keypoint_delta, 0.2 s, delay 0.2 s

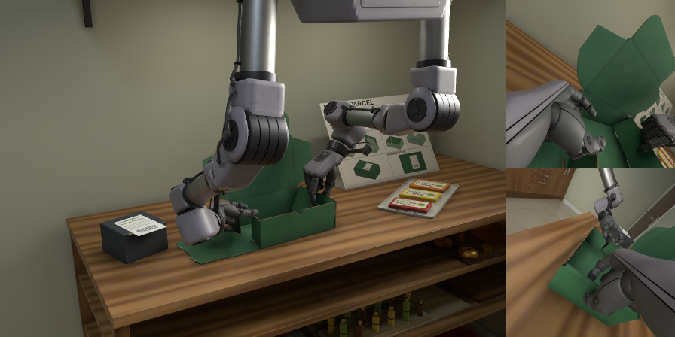R 172 467 1318, -5 100 -4, -85 -6 -52, 1, tips 14 42 123, 23 71 123, 5 45 62, -12 43 56, -28 40 51. L -25 452 1212, 83 22 51, 54 -9 -84, 22, tips 18 -21 124, 23 -72 125, 5 -43 73, -11 -41 65, -27 -38 58. Base. Camera 525, -1 27 96, 100 3 0

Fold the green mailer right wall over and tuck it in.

R505502501497500500490498495t500499500i500501500m500500500r500500500l500500500 L500502499502499496497500503t497502500i500498500m500500499r500500500l500500499
